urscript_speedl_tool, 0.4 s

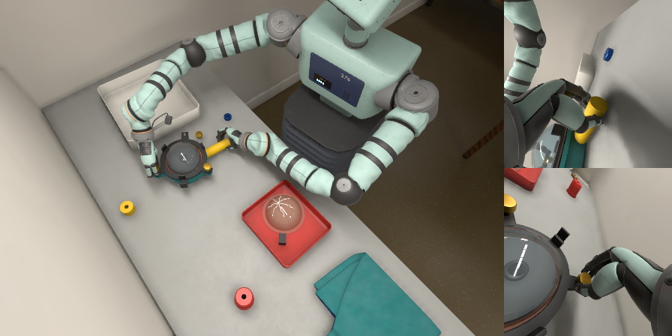R -301 892 487, 0 100 1, 8 1 -100, 19, tips 13 24 104, 18 55 105, 3 55 105. L -93 955 623, -54 84 -1, 56 35 -75, 25, tips 15 -20 104, 20 -58 105, 6 -58 105. Base. Camera 979, 1 88 48, 100 -1 0

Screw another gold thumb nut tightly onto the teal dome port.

speedl(in_tool([0.001, 0.004, 0.001, 0.00, 0.01, 1.99]), a=5) # right
rq_move(243) # right
set_thumb([0.000, 0.012, -0.003]) # right
set_index([-0.001, -0.009, -0.003]) # right
set_middle([0.002, -0.006, -0.002]) # right
speedl(in_tool([0.000, 0.000, 0.000, 0.00, 0.00, 0.00]), a=5) # left
rq_move(222) # left
set_thumb([0.000, 0.000, 0.000]) # left
set_index([0.000, 0.000, 0.000]) # left
set_middle([0.000, 0.000, 0.000]) # left
set_base([0.000, 0.000, 0.000])
